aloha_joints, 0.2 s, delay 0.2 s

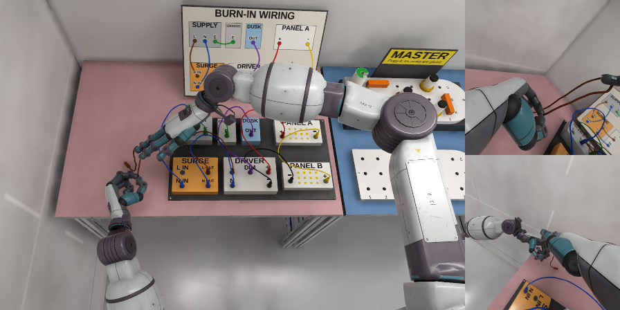R joints 104 20 -101 80 129 -55 -34, 659 146 248, -27 4 -96, 7 100 2, 35, tips 72 128 91, 38 177 120, 7 190 126. L joints 8 15 12 113 39 -45 60, 672 300 106, 59 -73 -35, -75 -65 10, 0, tips 24 -49 133, 28 -66 135, 9 -55 79. Torso joints 552. Base. Camera 216 198 1201, 38 -18 -91, -28 -96 7
[0.135, 0.261, 0.207, 1.975, 0.676, -0.789, 1.048, 0.00, 0.024, -0.049, 0.133, 0.028, -0.066, 0.135, 0.009, -0.055, 0.079, 1.813, 0.344, -1.757, 1.400, 2.254, -0.960, -0.599, 0.29, 0.072, 0.128, 0.091, 0.038, 0.177, 0.120, 0.007, 0.190, 0.126, 0.552, 0.000, 0.000, 0.000]

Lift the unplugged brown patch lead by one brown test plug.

[0.129, 0.263, 0.206, 1.969, 0.682, -0.778, 1.041, 0.00, 0.025, -0.056, 0.130, 0.029, -0.059, 0.131, 0.009, -0.056, 0.079, 1.812, 0.346, -1.755, 1.403, 2.255, -0.956, -0.601, 0.28, 0.072, 0.128, 0.091, 0.038, 0.177, 0.120, 0.007, 0.189, 0.125, 0.552, 0.000, 0.000, 0.000]
